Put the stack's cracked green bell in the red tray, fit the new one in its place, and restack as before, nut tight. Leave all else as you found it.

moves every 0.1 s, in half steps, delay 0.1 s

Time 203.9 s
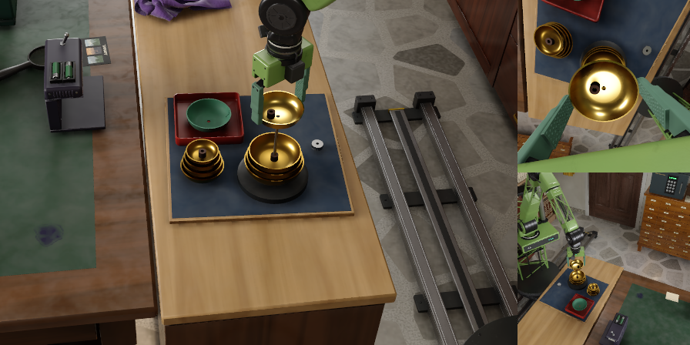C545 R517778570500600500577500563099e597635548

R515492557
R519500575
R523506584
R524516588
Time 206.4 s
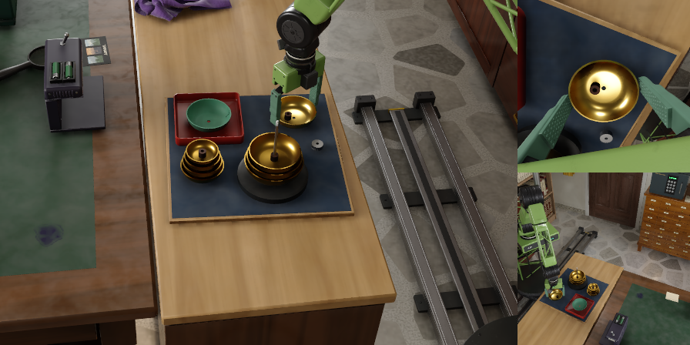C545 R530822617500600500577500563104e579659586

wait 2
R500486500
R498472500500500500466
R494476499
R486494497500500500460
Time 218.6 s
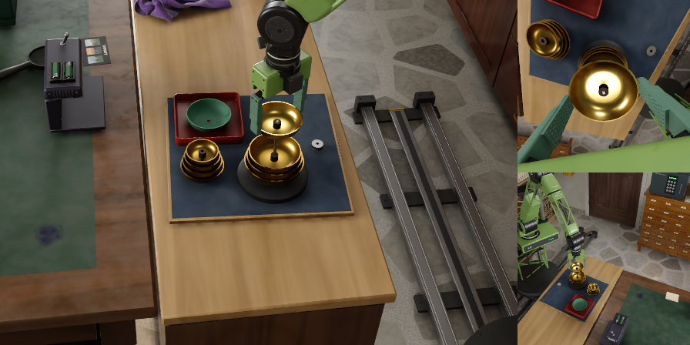C545 R517785569500600500578500563099e593638548

R500518500
R500538500
R498552500
R500554500
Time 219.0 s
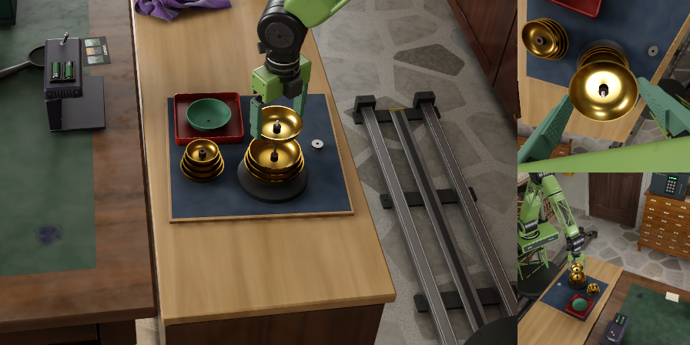C545 R517790569500600500578500563099e590639549

R500556500
R500552500
R502536500
R500520500
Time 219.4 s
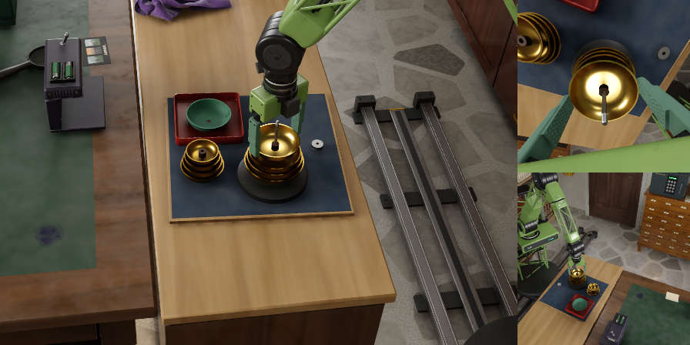C545 R517802569500600500578500563099e583645551

hold
hold
hold
R500502500500500500510
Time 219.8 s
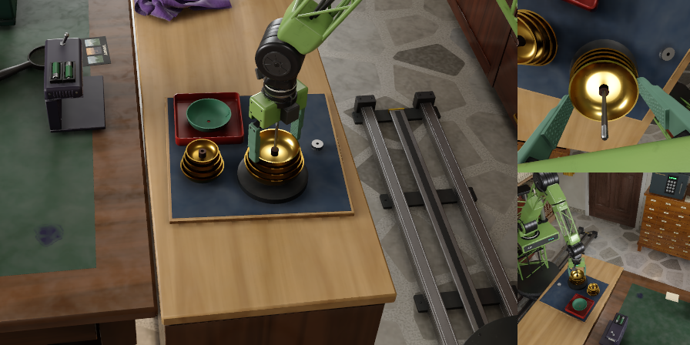C545 R517804569500600500578500563099e581646552

hold
hold
hold
hold
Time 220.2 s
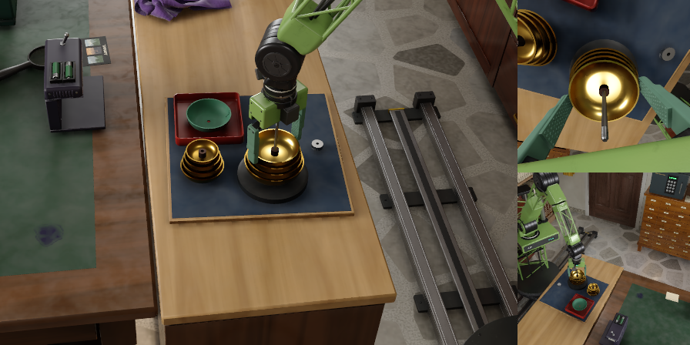C545 R517804569500600500578500563104e581647552

hold
R500484500
R500466500
R502440499
R500424500
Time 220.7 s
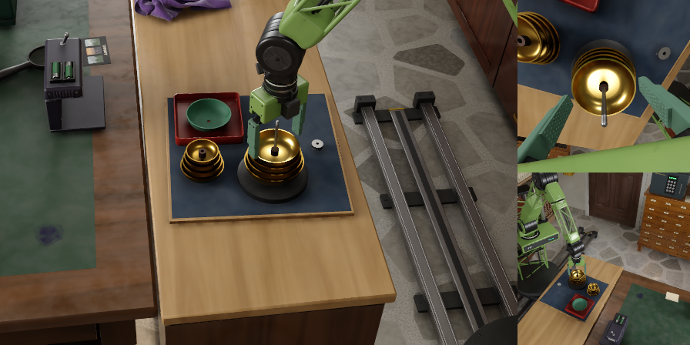C545 R517799569500600500578500563104e583645551

R500418500
R496428501
R481450502
R458470502
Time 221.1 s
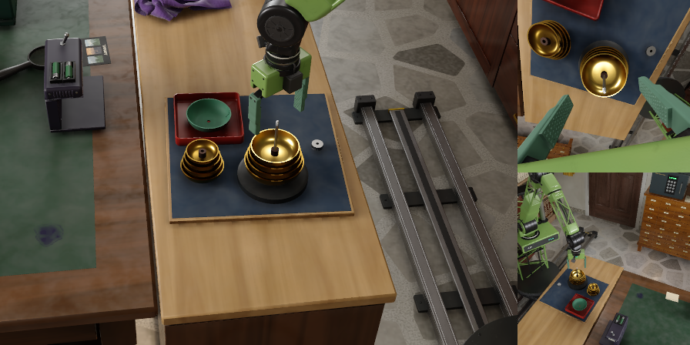C545 R516783569500600500578500563104e593637548

R429492505
R410506507
R401522509
R403536509
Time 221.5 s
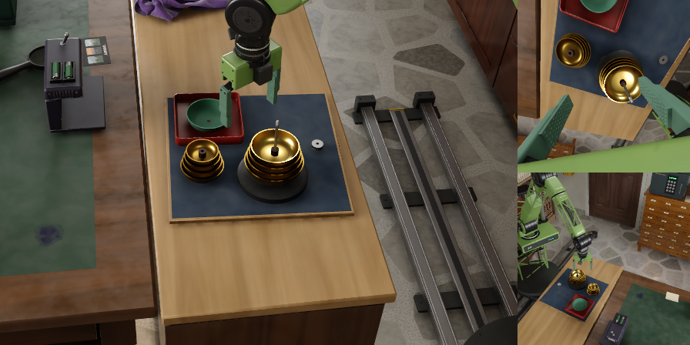C545 R500782570501600500577499563104e587642549

R414554508
R428572507500500502500
R450584504
R468586503
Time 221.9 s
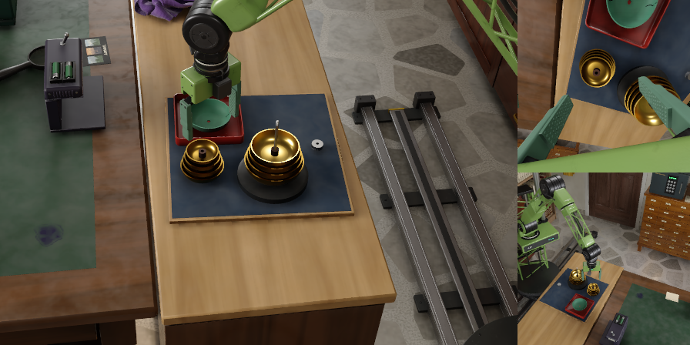C545 R483794572501600500577500563104e570655551

R485568501
R496544501
R500520500
hold
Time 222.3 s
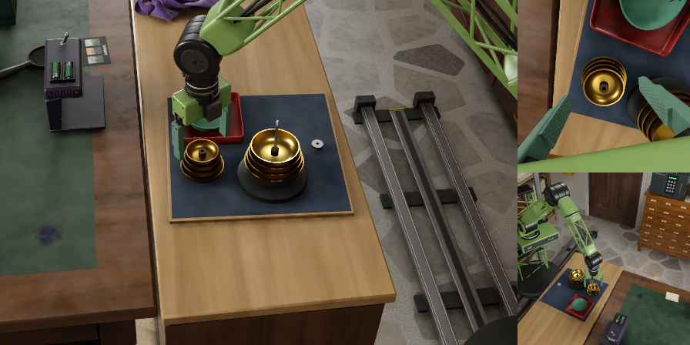C545 R480807572500600500577500563104e561664553

hold
hold
R500518500
R500538500
R500556500
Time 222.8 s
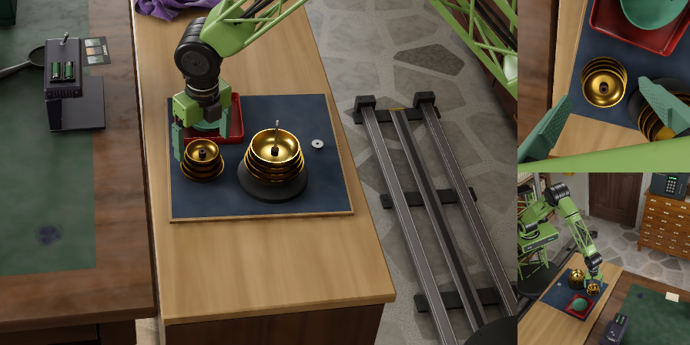C545 R480809572500600500577500563104e560665553

R500558500
R500548500
R500536500
R500518500
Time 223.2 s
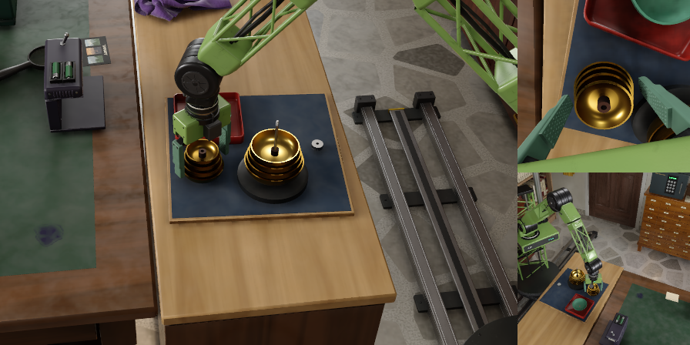C545 R480821572500600500577500563104e554671554

hold
hold
hold
R500500500500500500479
hold
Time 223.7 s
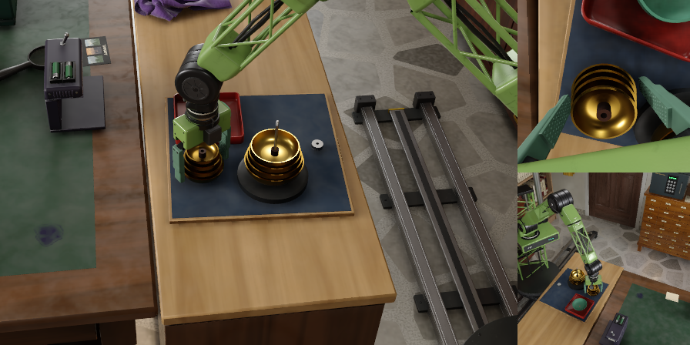C545 R480823572500600500577500563104e553672555

hold
hold
hold
hold
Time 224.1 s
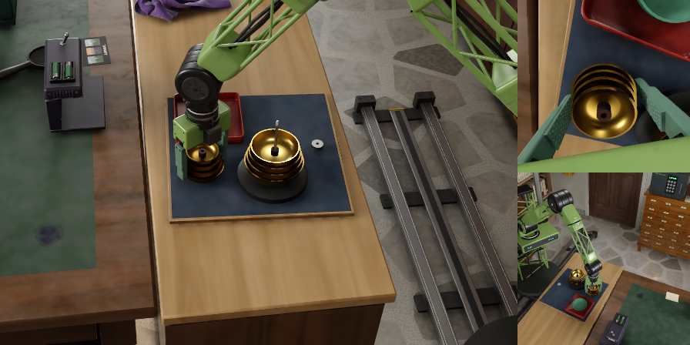C545 R480823572500600500577500563091e553672555

R500500500500500500491
hold
hold
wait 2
R500480500
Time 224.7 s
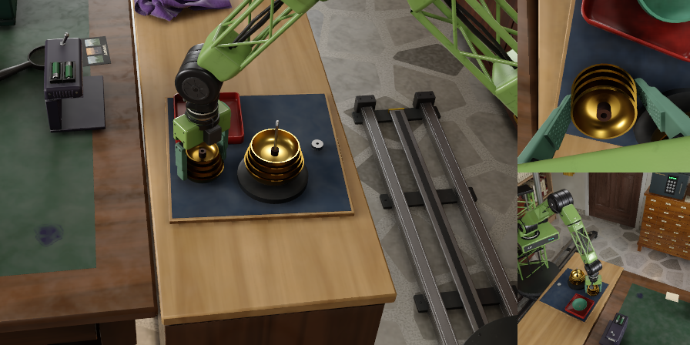C545 R480823572500600500577500563091e553672555

R500460500
R502438499
R502426499
R508414500
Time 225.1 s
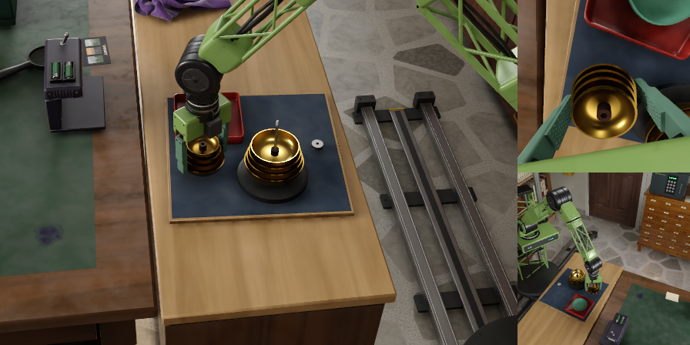C545 R480816572500600500577500563091e557668554

R513408499
R521410499
R530414497
R542418498
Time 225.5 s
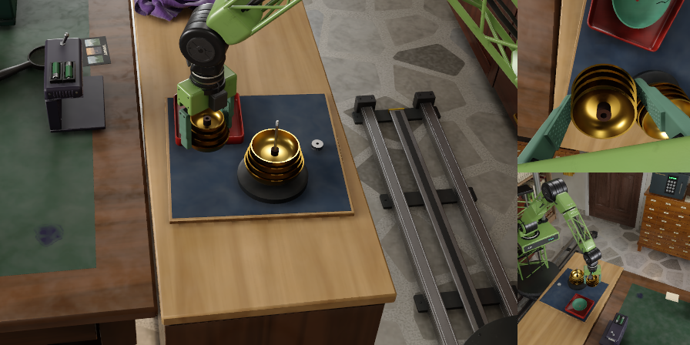C545 R483798571500600500577500563091e567658552

R554424497
R567438496
R576450494
R582466493
